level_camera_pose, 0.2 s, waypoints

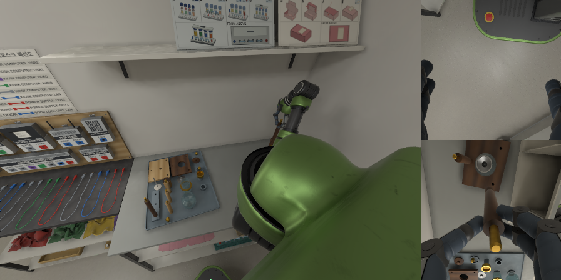R 398 462 674, 3 100 2, 37 0 -93, 11, tips 0 -14 145, 12 14 147, -12 13 146. L -184 874 -217, -9 99 9, 72 13 -68, 126, tips 0 75 145, 12 -74 147, -12 -74 147. Base. Head -47 41. Camera 1616, 0 65 76, 100 0 0
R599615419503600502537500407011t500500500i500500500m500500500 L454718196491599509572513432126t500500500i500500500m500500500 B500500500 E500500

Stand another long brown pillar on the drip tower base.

R617618419501600495527495404000t500513495i500486494m500491497 L454718196491599509572512432126
